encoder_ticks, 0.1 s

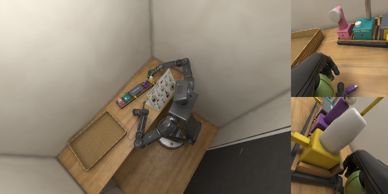R joints 81 66 -107 84 136 -23 -69, 548 -329 25, 25 9 -96, 64 73 23, 0, tips 17 37 107, 19 57 108, 7 43 75, -10 40 66, -21 39 59. L joints 49 51 -66 132 26 -90 97, 433 167 64, 11 -21 -97, -92 -39 -2, 9, tips 17 -30 106, 18 -64 108, 6 -44 75, -10 -40 66, -21 -39 59. Torso joints 446. Base. Camera 10 520 1449, 28 -36 -89, -86 -50 -7
2971,2797,836,3005,3599,1781,1266,0,17,37,107,19,57,108,7,43,75,-10,40,66,-21,39,59,2600,2631,1303,3547,2340,1029,3152,9,17,-30,106,18,-64,108,6,-44,75,-10,-40,66,-21,-39,59,446,0,0,2048

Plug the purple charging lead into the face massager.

2968,2812,837,3008,3596,1787,1275,0,17,37,107,19,57,108,7,43,75,-10,40,67,-21,39,59,2601,2630,1303,3546,2341,1029,3152,10,17,-30,106,17,-64,107,6,-43,74,-10,-40,66,-21,-39,59,446,-6,-3,2064
